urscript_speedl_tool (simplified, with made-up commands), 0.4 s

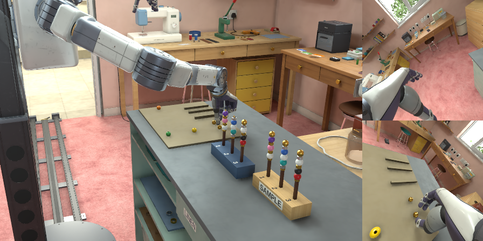R 146 544 1374, 0 100 0, 48 -1 88, 26, tips 14 26 125, 24 67 125, 7 68 125, -10 40 66, -22 39 60. L -164 206 1893, 0 100 0, -79 0 -61, 96, tips 15 12 123, 21 -106 124, 4 -106 125, -13 -107 122, -28 -104 102. Base. Camera 591, 0 37 93, 100 0 0

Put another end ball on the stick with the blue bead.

right: speedl(in_tool([0.004, -0.003, 0.036, 0.00, 0.00, 0.00]), a=5)
right: rq_move(186)
right: set_thumb([0.000, 0.000, 0.000])
right: set_index([0.000, 0.000, 0.000])
right: set_middle([0.000, 0.000, 0.000])
right: set_ring([0.000, 0.000, 0.000])
right: set_little([0.000, 0.000, 0.000])
left: speedl(in_tool([0.000, 0.000, 0.000, 0.00, 0.00, 0.00]), a=5)
left: rq_move(0)
left: set_thumb([0.000, 0.000, 0.000])
left: set_index([0.000, 0.000, 0.000])
left: set_middle([0.000, 0.000, 0.000])
left: set_ring([0.000, 0.000, 0.000])
left: set_little([0.000, 0.000, 0.000])
set_base([0.000, 0.000, 0.000])
